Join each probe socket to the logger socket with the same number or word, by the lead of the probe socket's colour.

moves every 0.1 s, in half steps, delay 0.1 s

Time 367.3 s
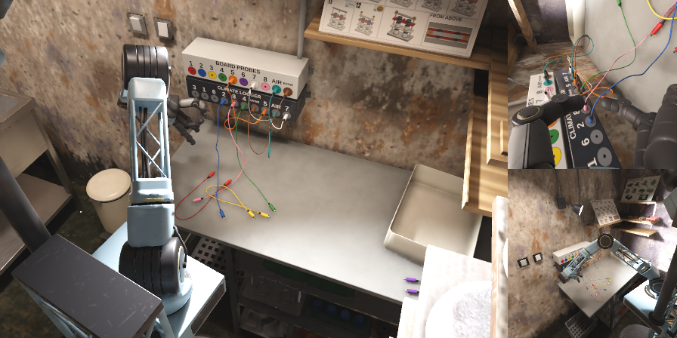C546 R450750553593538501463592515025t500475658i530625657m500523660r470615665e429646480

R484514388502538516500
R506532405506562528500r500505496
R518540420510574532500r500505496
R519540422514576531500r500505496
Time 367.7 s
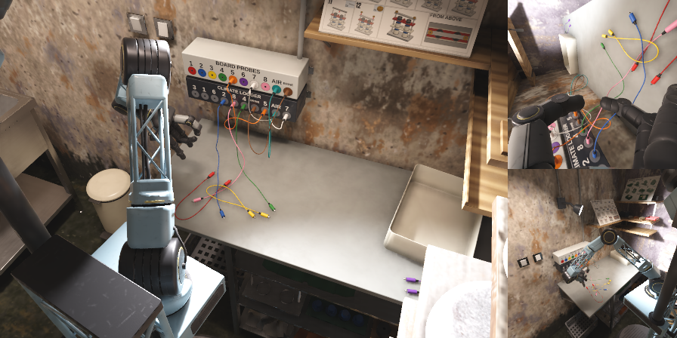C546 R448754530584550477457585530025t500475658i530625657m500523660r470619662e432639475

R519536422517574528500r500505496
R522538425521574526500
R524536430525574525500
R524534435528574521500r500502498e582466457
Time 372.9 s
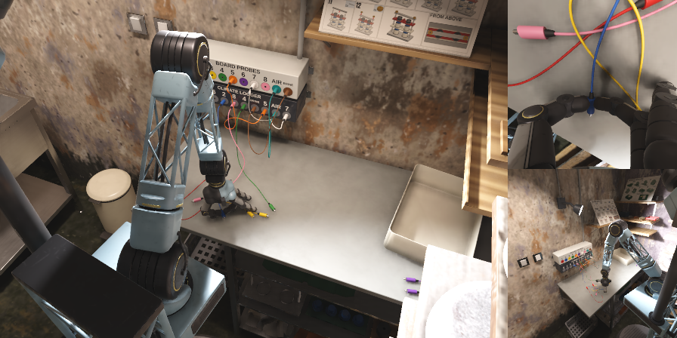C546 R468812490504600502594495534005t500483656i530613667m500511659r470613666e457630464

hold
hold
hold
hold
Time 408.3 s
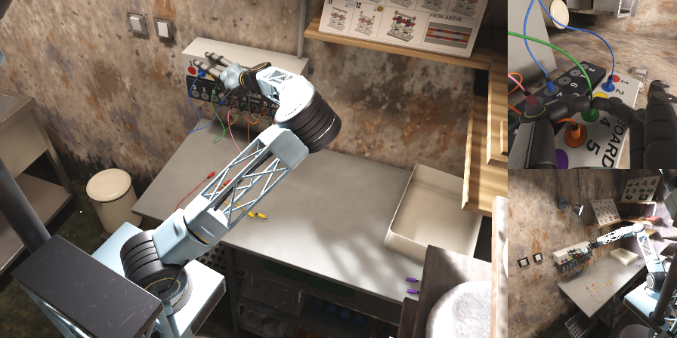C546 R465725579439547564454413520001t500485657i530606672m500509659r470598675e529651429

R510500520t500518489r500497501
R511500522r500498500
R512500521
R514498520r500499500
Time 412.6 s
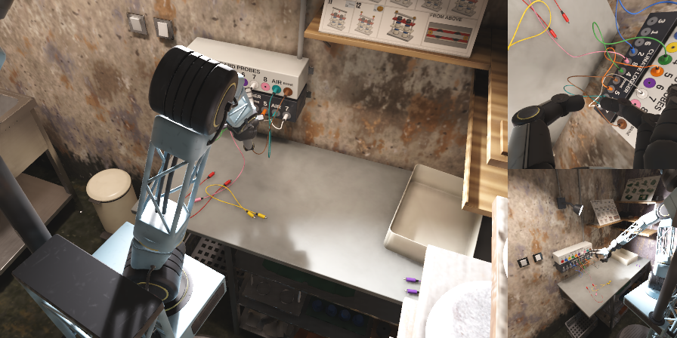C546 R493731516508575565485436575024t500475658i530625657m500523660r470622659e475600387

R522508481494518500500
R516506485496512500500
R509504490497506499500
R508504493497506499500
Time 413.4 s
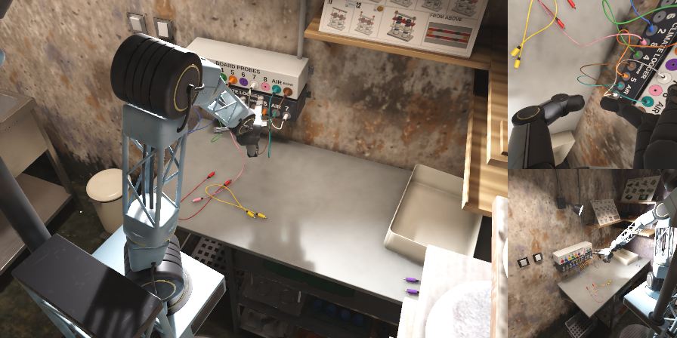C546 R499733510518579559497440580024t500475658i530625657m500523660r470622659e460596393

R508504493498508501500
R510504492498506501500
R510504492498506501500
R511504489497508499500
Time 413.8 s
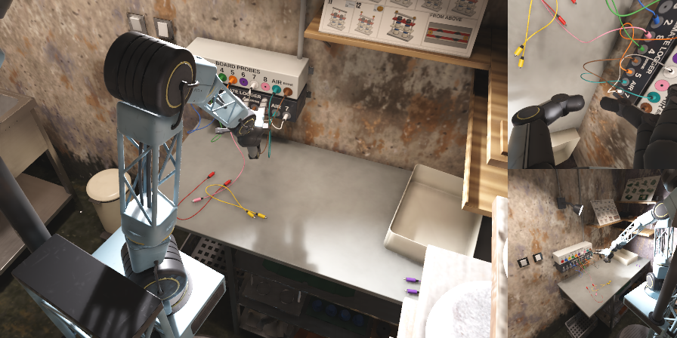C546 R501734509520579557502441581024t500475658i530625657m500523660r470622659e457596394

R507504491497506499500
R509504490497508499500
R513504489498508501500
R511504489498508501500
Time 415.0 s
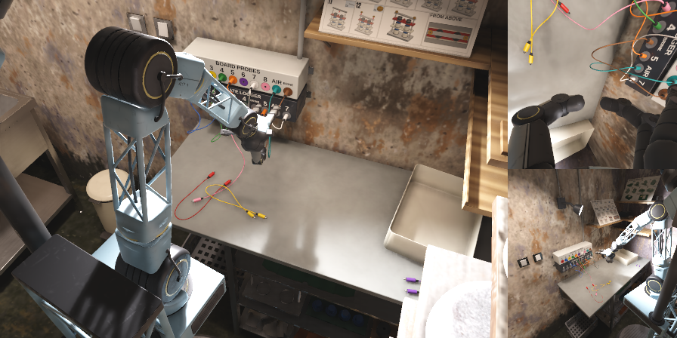C546 R507737503528582550515445582024t500475658i530625657m500523660r470622659e449596399

R513506489498510501500
R515506488498510501500
R515506488498510501500e494502511
R513508490496508500500e494502511
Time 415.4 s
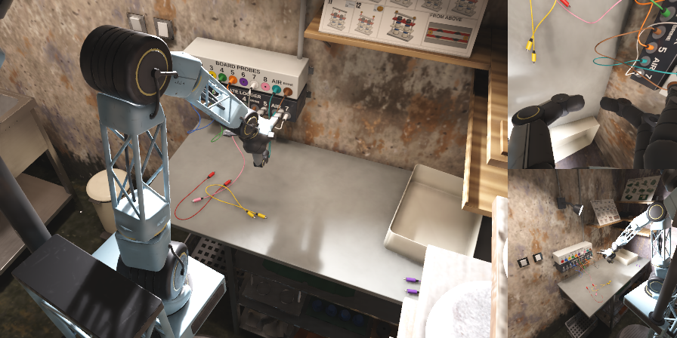C546 R510738501531582547520446581024t500475658i530625657m500523660r470622659e446596402

R513508490496508500500e492502514
R513506490498508501500e488502513
R513504489498510501500e490500513
R511506489498510501500e490502513
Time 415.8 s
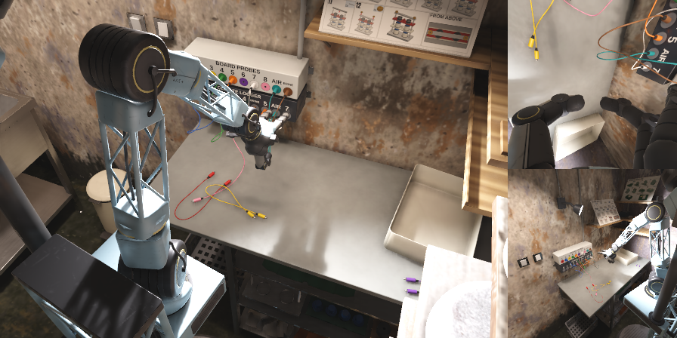C546 R512740499533584544526447581024t500475658i530625657m500523660r470622659e445596404

R513506490498510501500
R513508490498508501500
R513506489497508499500
R511506489498508501500
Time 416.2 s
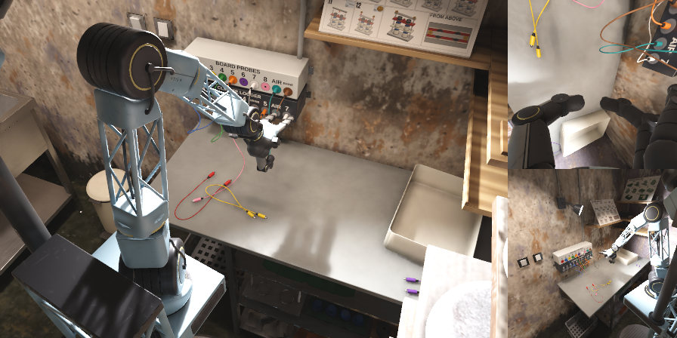C546 R515741496535584541531449580024t500475658i530625657m500523660r470622659e443597406

R514508486496512501500
R544522464493532505500
R568536443490550506500e482520569
R586546428488564509500e493528586
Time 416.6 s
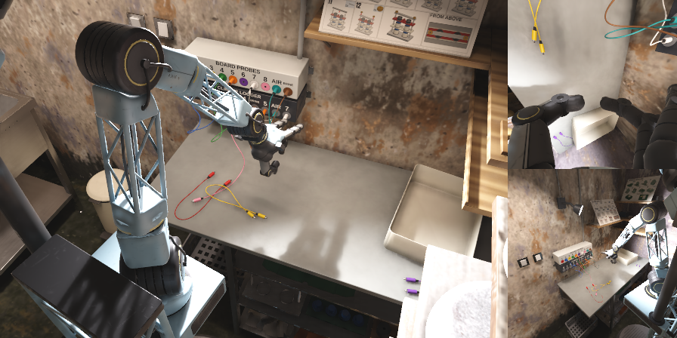C546 R521744490539586531545452575024t500475658i530625657m500523660r470622659e441598411

R595548420489570511500e508534598
R597550417492572512500e526540599
R597552419492572512500e544546597
R595552420494572513500e561552590
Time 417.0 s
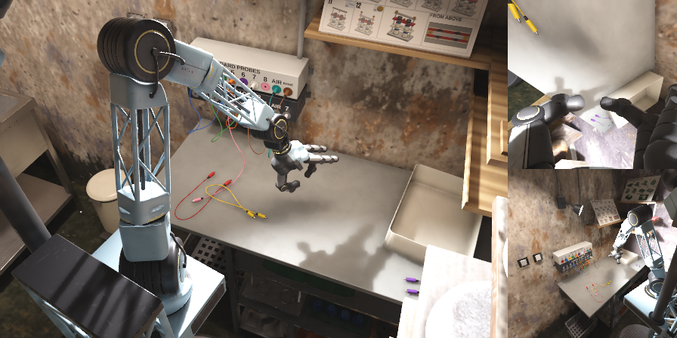C546 R540754474541591505580462546024t500475658i530625657m500523660r470622659e443604429

R595550420497572514500
R592548421499568513500
R588548423501566513500
R587550425502566512500
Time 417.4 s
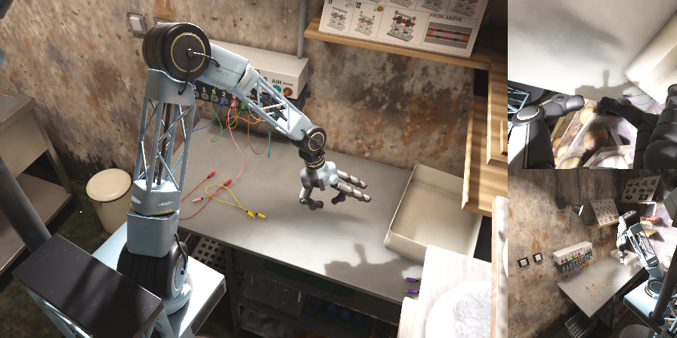C546 R559765456528595485596472501024t500475658i530625657m500523660r470622659e459615446

R589550425504566511500
R592550423506568510500
R594552421510570509500
R596554422511570506500
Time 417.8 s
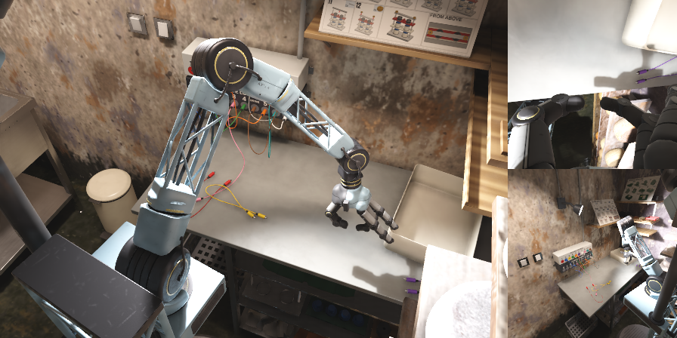C546 R577776440510597478586481453024t500475658i530625657m500523660r470622659e481629454

R596556422511570506500
R595556424510572505500
R594556427511570502500
R590554435511566500500
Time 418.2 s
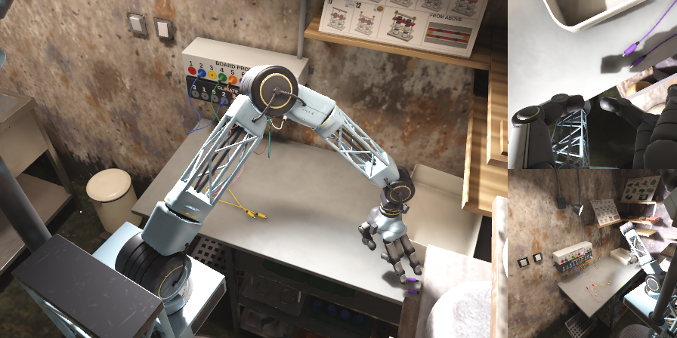C546 R597788425495599484551489415024t500475658i530625657m500523660r470622659e508645452

R583550442510560498500
R571546451509552496500
R556536461507542497500
R542528471505534496500
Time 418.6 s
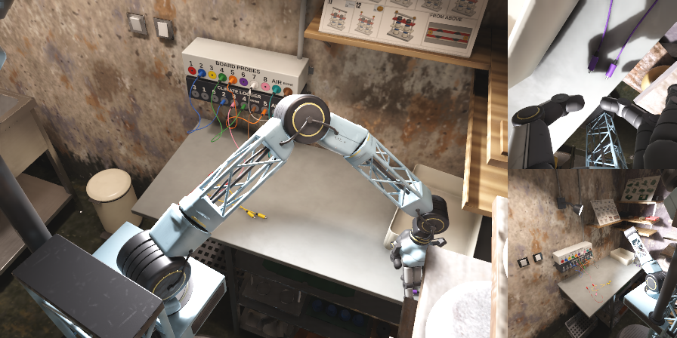C546 R613798413490599494512495401024t500475658i530625657m500523660r470622659e527661444

R531520479503524497500e525530488
R520514486501516497500
R512504493
hold
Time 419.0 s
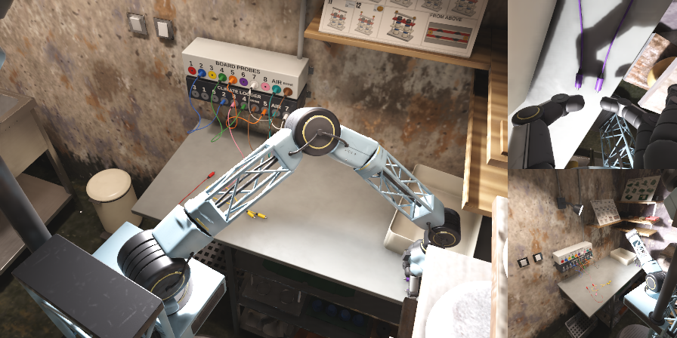C546 R619802409491600497495496400024t500475658i530625657m500523660r470622659e534668440

hold
hold
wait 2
R498500501
hold
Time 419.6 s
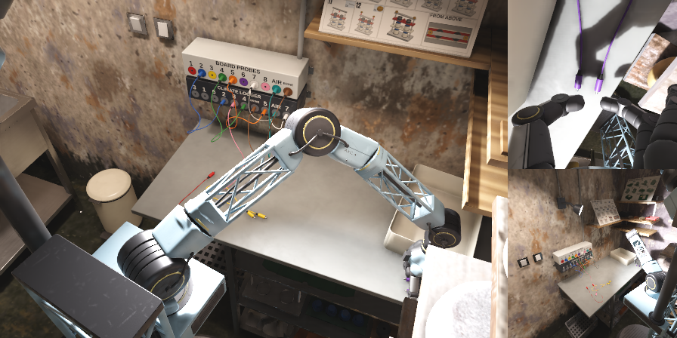C546 R620802409491600497495496400024t500475658i530625657m500523660r470622659e534668440

hold
hold
R525502488500510496500
R553504475501518491500
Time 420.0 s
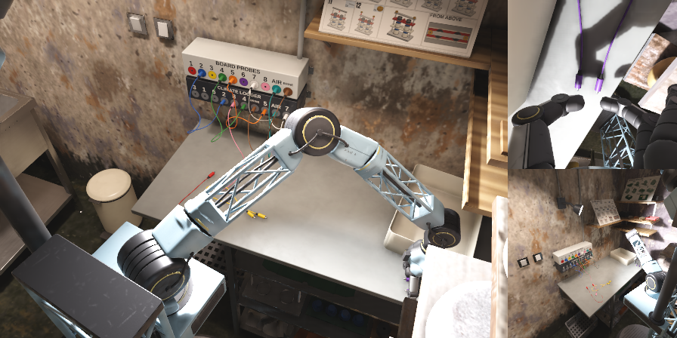C546 R620802409491600497495496400024t500475658i530625657m500523660r470622659e534668440

R564512466500520489500
R555522470500520489500
R522540485499512492500
R491550499
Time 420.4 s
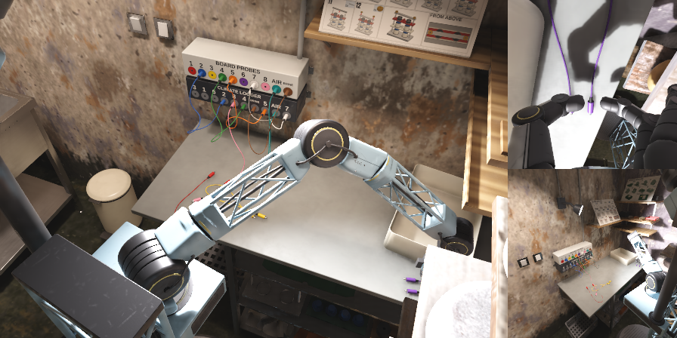C546 R632805403498600497480497402024t500475658i530625657m500523660r470622659e539674436

R470538505
R464514507
R468500506
R476502505
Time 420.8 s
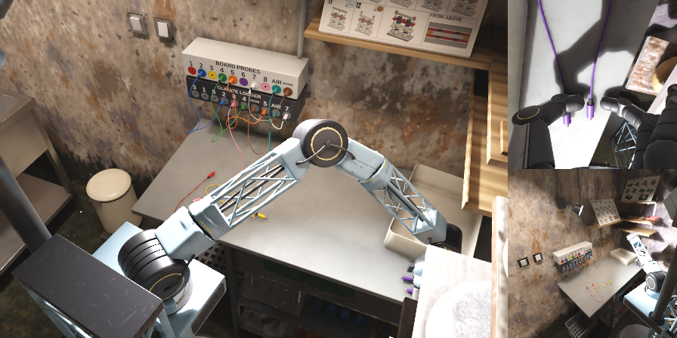C546 R626812404499600497480497402024t500475658i530625657m500523660r470622659e539675437

R486504503500500500500
R494506500
R500504500
Rt500500501
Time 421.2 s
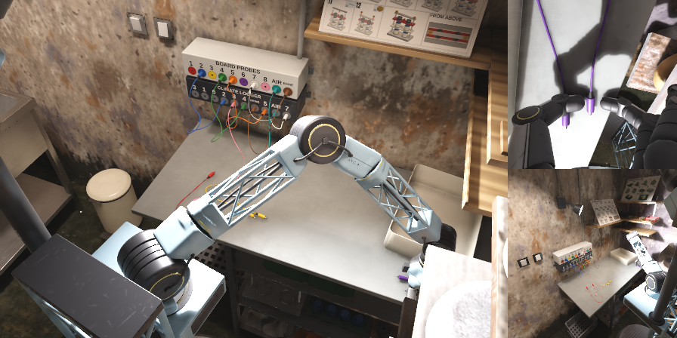C546 R623812405499600497480497402024t500475657i530625657m500523660r470622659e537673438

hold
Rt500500501m500499500r500503498
Rt500504501m500495501
Rm500495500
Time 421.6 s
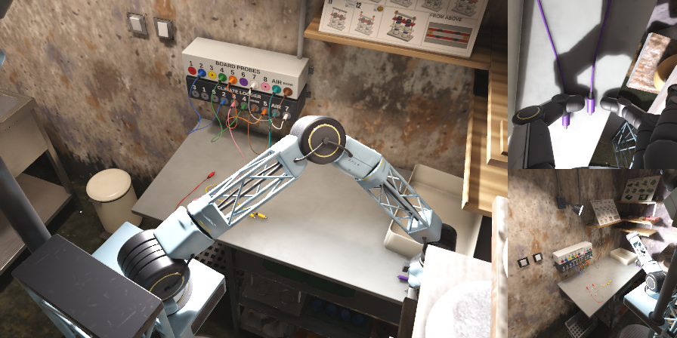C546 R624812405499600497480497402023t500476657i530625657m500522660r470623658e537673438

Rm500495500
Rt500503500m500495500
Rt500503500m500495500
Rm500495500
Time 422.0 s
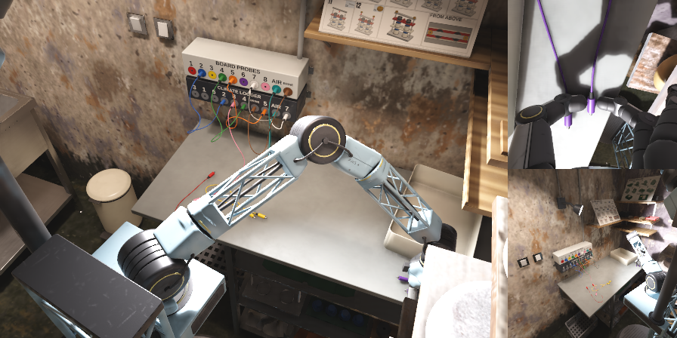C546 R624812405499600498480497402014t500480657i530625657m500516660r470624657e537673438

Rt500503501m500495500
Rt500499500m500499499
Rt500506497i500496503m500488494r500497503
Rt500514492i500493506m500478485r500493506
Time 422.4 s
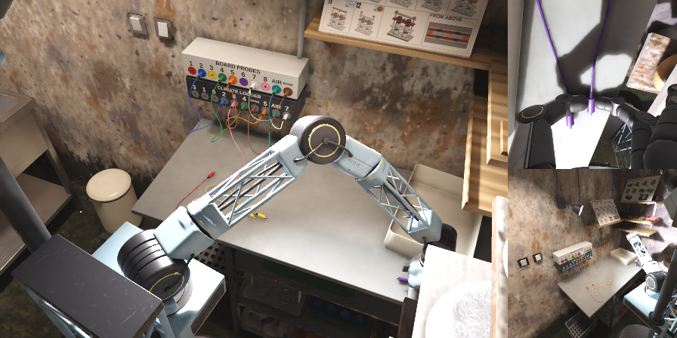C546 R624812405499600497480497402009t500481658i530625657m500514660r470624657e537673438

Rt500519489i500493506m500471480r500493506
Ri500492506r500492506
Ri500492506r500492506
Ri500492506r500492506
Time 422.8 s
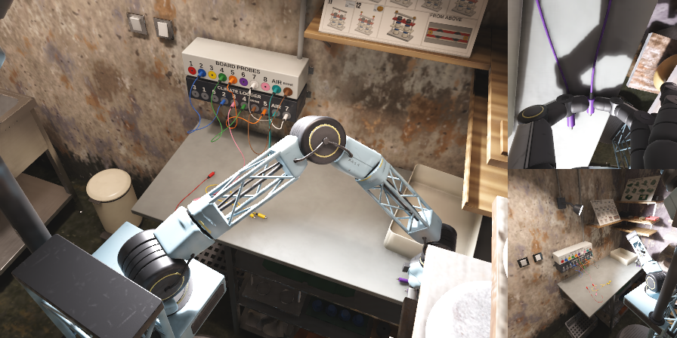C546 R624812405499600497480497402005t500483656i530616664m500511659r470616664e537673438

Ri500492505r500492505
Rt500518490i500492505r500492505
R500500500i500492505r500492505
R500490500i500492505m500472481r500492505e496498506
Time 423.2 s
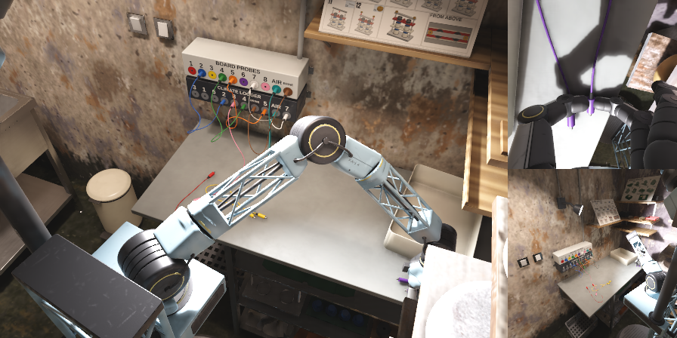C546 R624812405499600497480497402005t500483656i530607670m500511659r470607670e537673439

R499478498i500492504r500492505e491490505
R500462500e488480502
R498450501500498500500e486470501
R489442511500482500500i500496502m500471480r500499500e477456502
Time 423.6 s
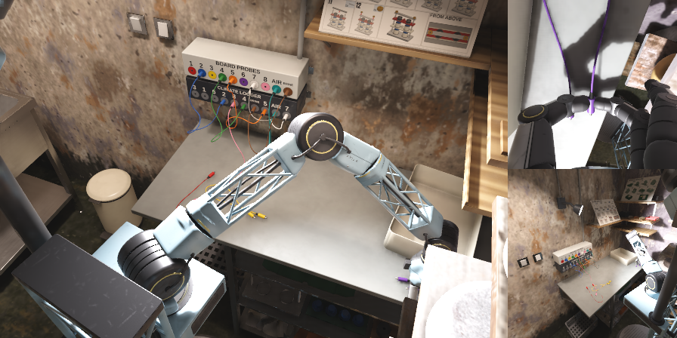C546 R624807405499600497480497402005t500484657i530598675m500511659r470599675e536671439

R477440524500462500500
R466446539500440500500
R457454549500424500500r500498500
R452462553500418500500
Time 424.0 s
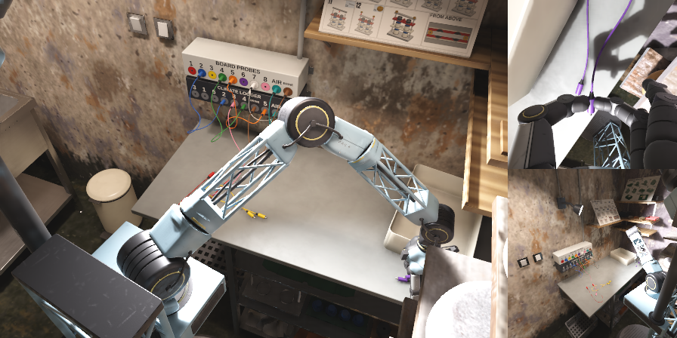C546 R618795411501600497512497401004t500484657i530595677m500511660r470598675e530660439

R448466555500420500500r500497501
R446462555498422501500
R446458555498424501500
R441450557501424502500
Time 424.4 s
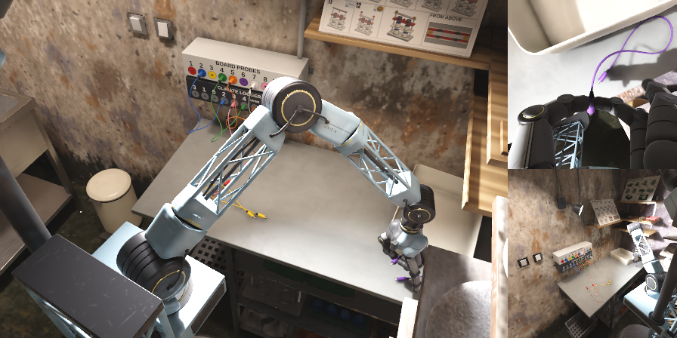C546 R608788422502600498565497424004t500484657i530594677m500511660r470595676e520645438

R437448559501424504500
R433446560500424504500
R430446564498424505500e441448491
R427444565498424507500
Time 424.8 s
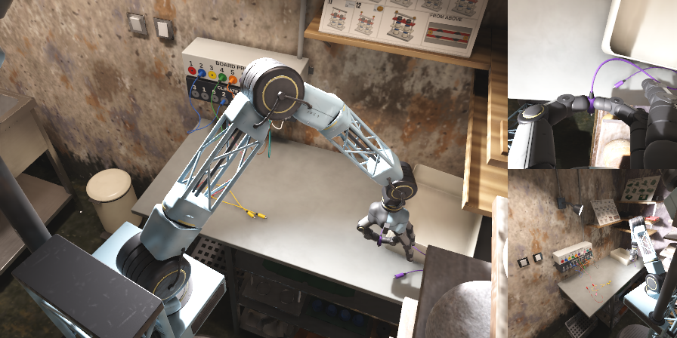C546 R594777435502600499595498470004t500484657i530594677m500511660r470595676e509632434

R423444567497424508500
R423442567495424508500
R421440567495426508500
R420438570495426508500
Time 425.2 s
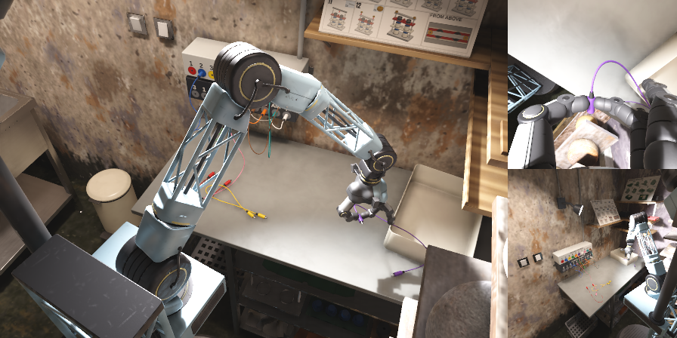C546 R578765449498600496597503526004t500484657i530594677m500511660r470595676e495621431

R417434569492424507500
R419432568490424506500
R417426569490426506500
R417422569488426507500
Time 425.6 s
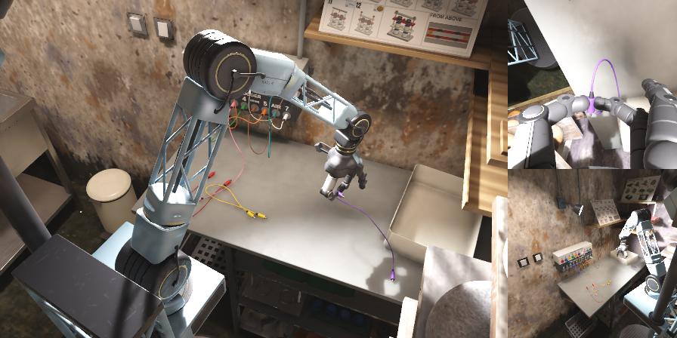C546 R561751463498599489568509572004t500484657i530594677m500511660r470595676e482613428

R417418567485426506500
R415416569483426505500
R414416570480426504500
R414416570478428500500
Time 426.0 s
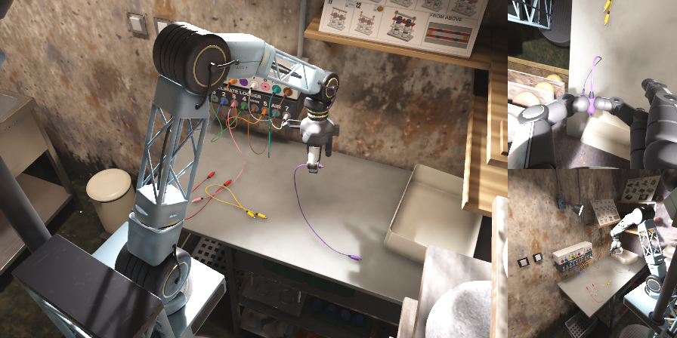C546 R544734477503598479520520596004t500484657i530594677m500511660r470595676e470607424

R412420573478430498500
R412422577477432496500
R416424582477432492500
R419426585476434488500
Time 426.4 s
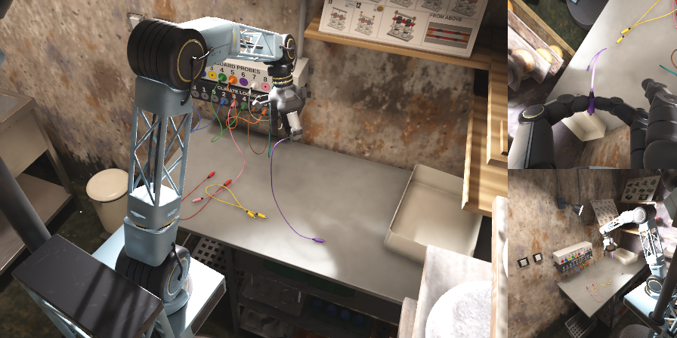C546 R526717492519593469472535589004t500484657i530594677m500511660r470595676e459604423

R420428587475436486500
R416436588476438482500
R407448588479442478500
R395464582480448476500
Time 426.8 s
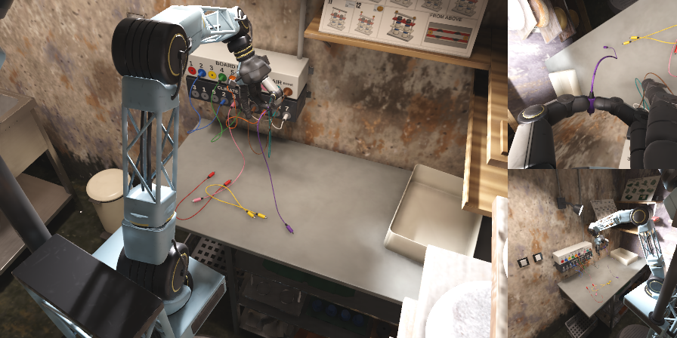C546 R510702510544584469441553561004t500484657i530594677m500511660r470595676e451604426

R386480577481456473500
R382490572482460471500
R377494569485464472500e439522547
R376496568488472475500
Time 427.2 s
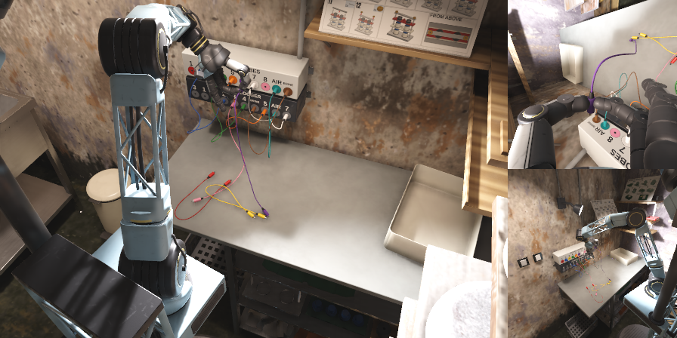C546 R487697526568569477438572532004t500484657i530594677m500511660r470595676e441606433

R377500565491482476500
R382520555492490480500
R380542545496496484500
R383566535498498488500
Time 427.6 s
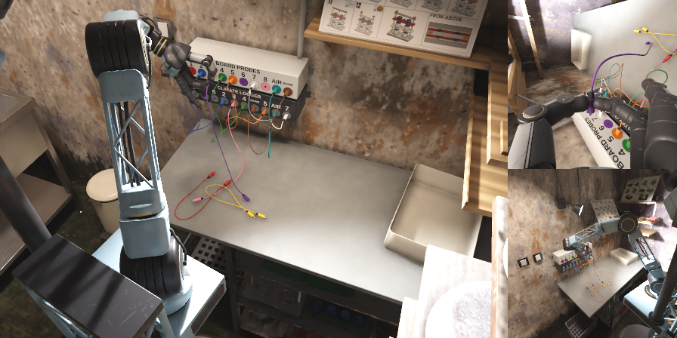C546 R461698539581556482447582520004t500484657i530594677m500511660r470595676e428613445

R389582528498498488500
R401596526498498488500
R414602527498500490500
R437610535498500490500
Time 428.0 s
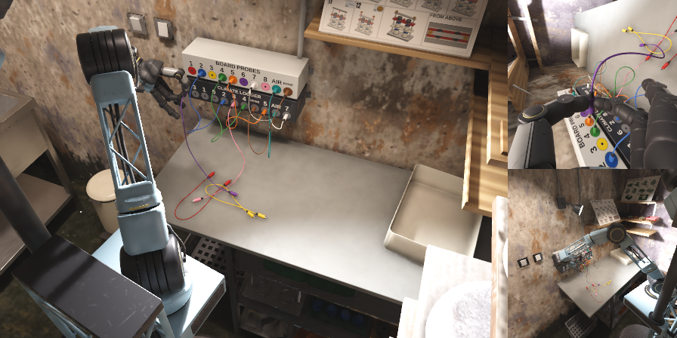C546 R439716545585549482454587518004t500484657i530594677m500511660r470595676e416625459

R457614545498500488500
R477616556498498490500
R493610565499498492500
R522586584
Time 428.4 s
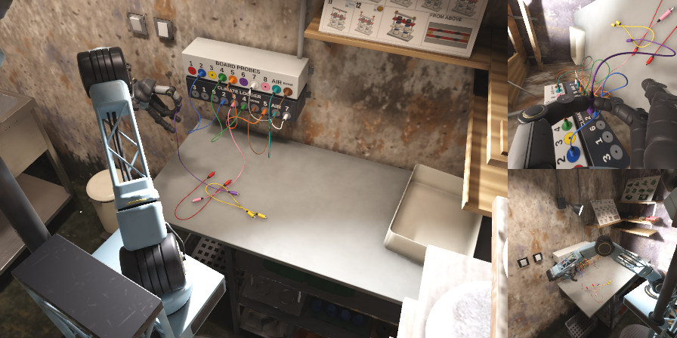C546 R430739555589542481461591516004t500484657i530594677m500511660r470595676e405646475

R550560605
R568530592
R575510559
R565496528
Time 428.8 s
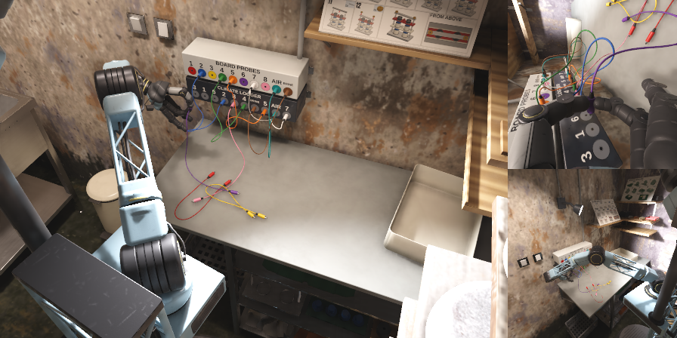C546 R440751574589540480462591516004t500484657i530594677m500511660r470595676e406667488

R556494512502498499500
R534496506
hold
R502496499
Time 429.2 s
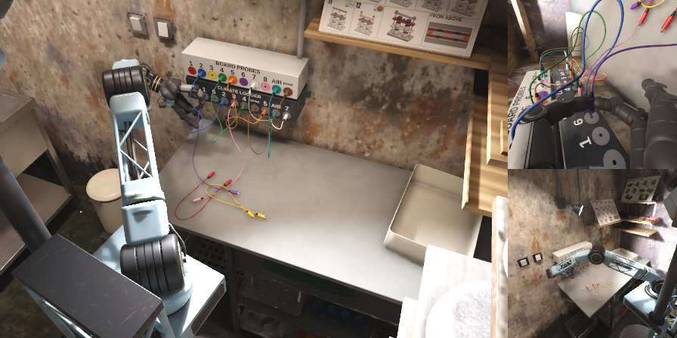C546 R449750576590540481463591516004t500484657i530594677m500511660r470595676e410668490

hold
hold
hold
R501500497
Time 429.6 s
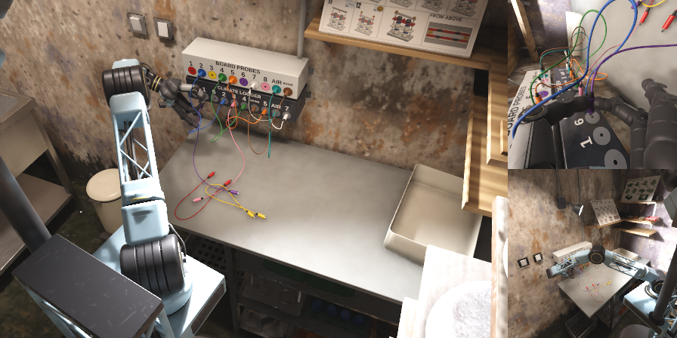C546 R449750576590540481462591516004t500484657i530594677m500511660r470595676e411668490

hold
R502498499
hold
hold
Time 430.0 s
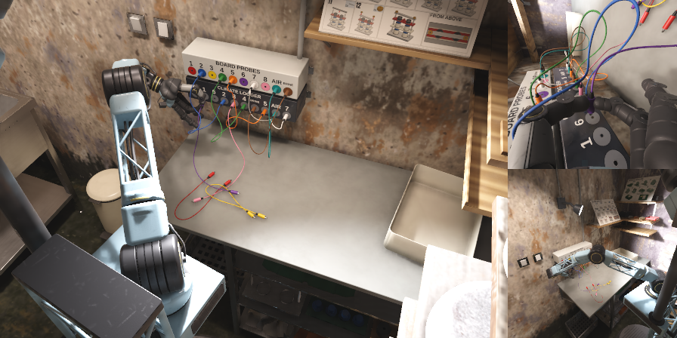C546 R450750576590540481462591516004t500484657i530594677m500511660r470595676e411667489

hold
R510506505500498500500
R521514509
R530518516498498501500
R530514523
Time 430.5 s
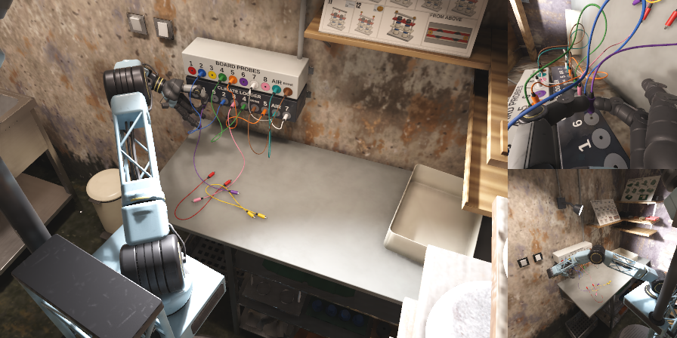C546 R452752578590540482462591516004t500484657i530594677m500511660r470595676e411668490

R525510520500498500500
R517506517
R511502513
R508500510
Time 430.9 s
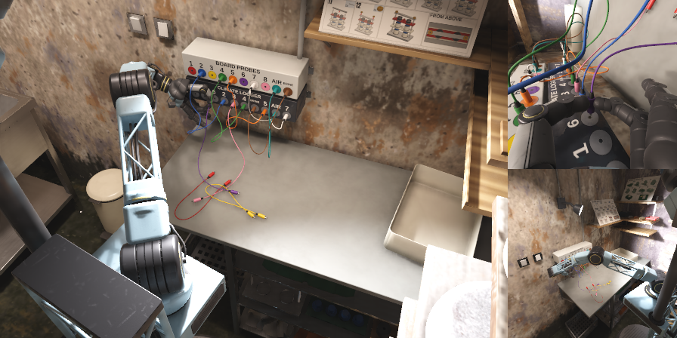C546 R457754582590540483462591515004t500484657i530594677m500511660r470595676e414672492

R507502508
R508502505
R510502505
R508502505
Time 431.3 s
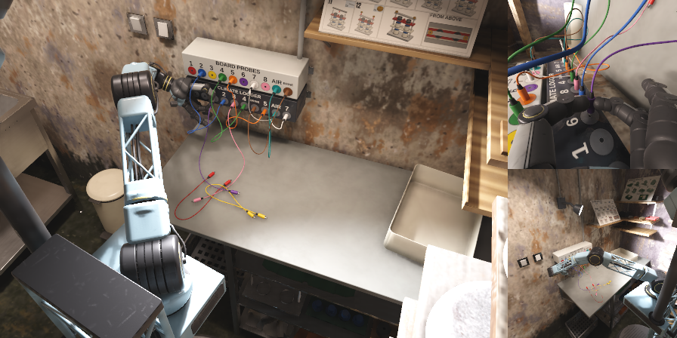C546 R459754583590540483462591515004t500484657i530594677m500511660r470595676e414674493

R507500506
R505500507
R502498510502498499500e508504503
R500496511502496499500
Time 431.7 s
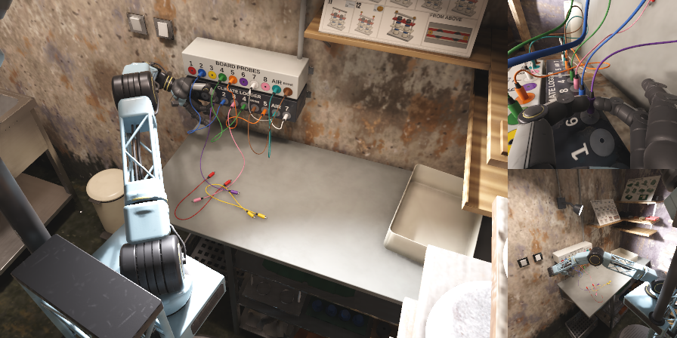C546 R459754584590540483462591515004t500484657i530594677m500511660r470595676e415675494

R499496513502496499500
R497496514502496499500
hold
R499498513503500501500
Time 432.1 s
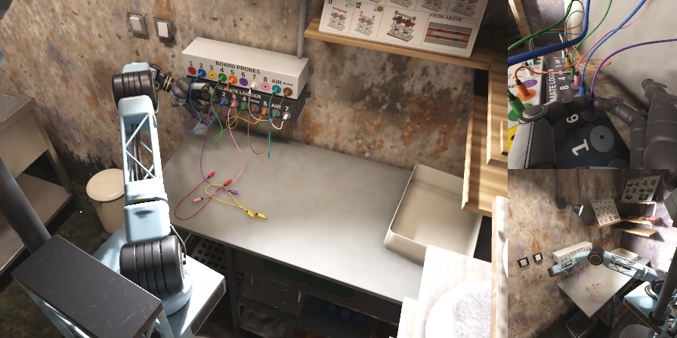C546 R459754585591539487462592514004t500484657i530594677m500511660r470594676e415674493

hold
hold
R500498506
R500500500500500500500t500514492m500477485
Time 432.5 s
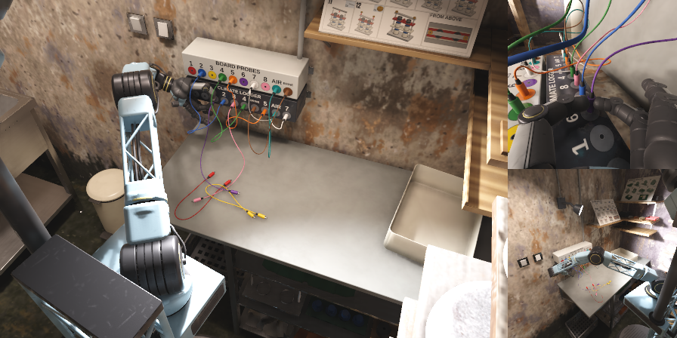C546 R459754585591540488462591514004t500483657i530594677m500511660r470594676e415673493

R500500500t500505498m500491496
R500500500t500499500m500499500
Rm500500499
Rt500499499m500500499
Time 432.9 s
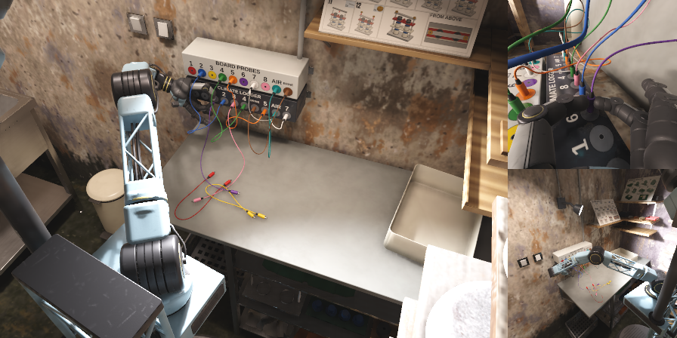C546 R459754585591540488462591514008t500481658i530594677m500512661r470594676e415672493

Rm500500499
Rt500498499m500502499
Rt500494500i500510495m500508499r500509496
Rt500493500i500517491m500510499r500516492
Rt500495501i500523486m500507500r500527483
Rt500499501i500519487m500502501r500524483
